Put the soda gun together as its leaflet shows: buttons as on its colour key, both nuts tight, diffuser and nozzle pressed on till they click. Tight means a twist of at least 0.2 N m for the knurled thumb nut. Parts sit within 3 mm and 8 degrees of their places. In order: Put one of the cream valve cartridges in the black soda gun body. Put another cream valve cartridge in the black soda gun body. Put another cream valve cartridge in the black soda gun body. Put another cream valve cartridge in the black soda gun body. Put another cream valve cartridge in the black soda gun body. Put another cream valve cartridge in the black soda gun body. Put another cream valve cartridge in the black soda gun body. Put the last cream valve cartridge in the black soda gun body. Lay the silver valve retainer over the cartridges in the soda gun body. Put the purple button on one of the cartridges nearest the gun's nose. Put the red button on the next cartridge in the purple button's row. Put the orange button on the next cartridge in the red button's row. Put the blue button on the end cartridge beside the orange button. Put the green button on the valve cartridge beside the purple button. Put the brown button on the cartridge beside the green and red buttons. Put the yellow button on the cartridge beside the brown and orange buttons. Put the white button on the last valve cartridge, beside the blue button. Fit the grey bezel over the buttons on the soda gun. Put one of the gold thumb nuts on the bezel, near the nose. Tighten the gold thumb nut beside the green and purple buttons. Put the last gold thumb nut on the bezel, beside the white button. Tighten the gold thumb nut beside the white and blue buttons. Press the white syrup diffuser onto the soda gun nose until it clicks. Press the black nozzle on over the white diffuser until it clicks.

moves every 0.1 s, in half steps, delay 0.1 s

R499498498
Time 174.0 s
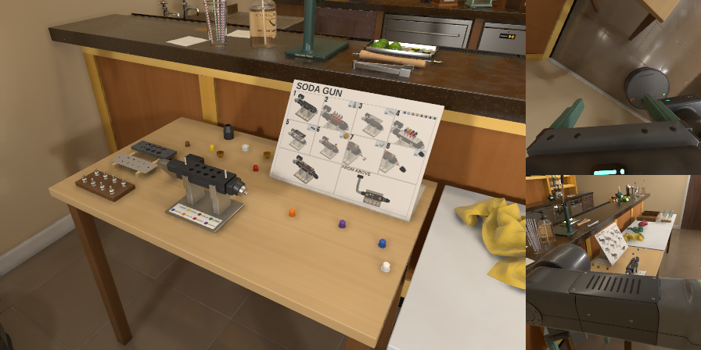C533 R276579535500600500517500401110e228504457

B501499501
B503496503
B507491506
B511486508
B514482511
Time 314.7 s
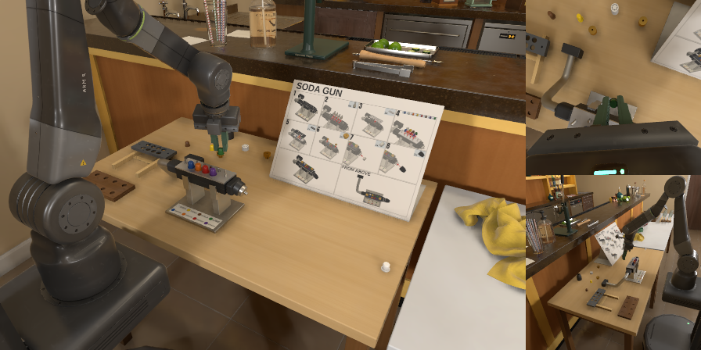C533 R472627471499596527600504492014e427504413

R498482433507468498500
R499488437507468498500
R499496452507468496500
R499508473505476497500
R499518489502488499500
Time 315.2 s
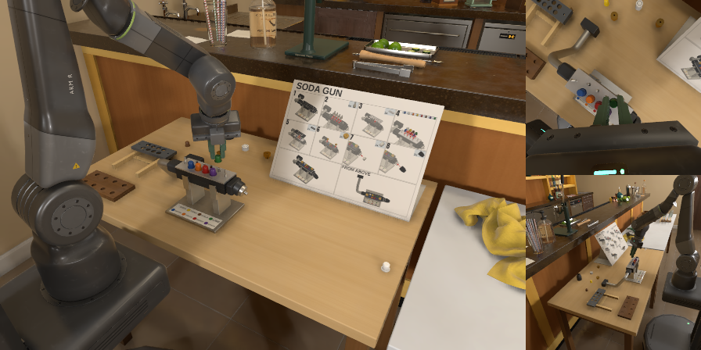C533 R472625456492594533598500521014e424501401

R499516498
hold
R499502498
hold
hold
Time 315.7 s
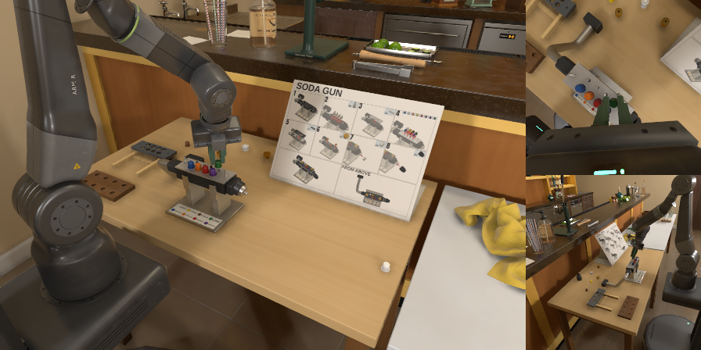C533 R472628455492594533597500524014e426501402

hold
hold
R499500502
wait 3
R498502499
R498504499
R501506498
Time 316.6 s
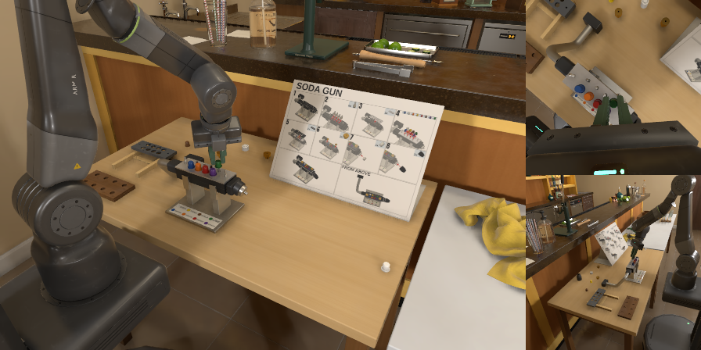C533 R472628456492594533597500524014e426501403

R501508498
R498510499
R498510499
hold
hold
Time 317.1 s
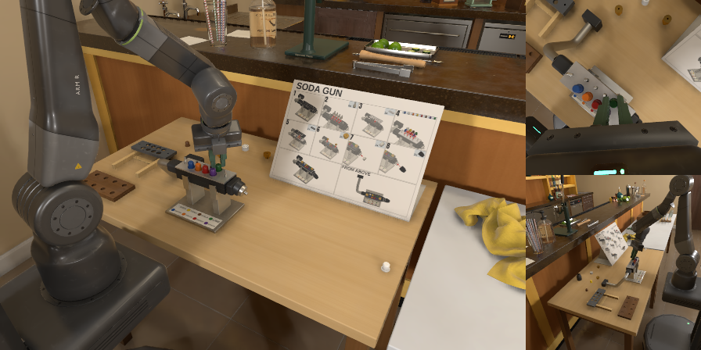C533 R472630456492594533597500524014e428502404

hold
R500500500500500500510
R500500500500500500509
hold
hold
R498492499
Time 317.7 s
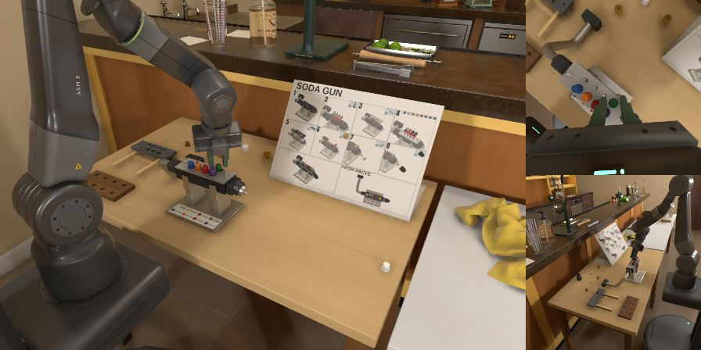C533 R472631456492594533597500524024e428502405

R498478499
R495468509
R485474531496500499500
R473486557494498498500
R465494577494498498500
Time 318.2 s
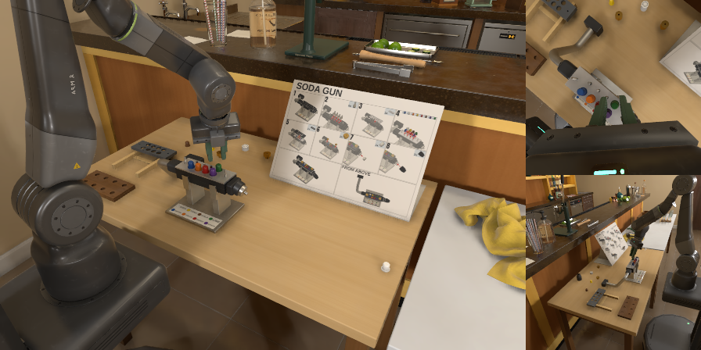C533 R470625459492594532597500524023e424501403

R460498588494500498500
R459500594492500498500
R459500594492500498500
R459500592494500498500
R457500592494500498500
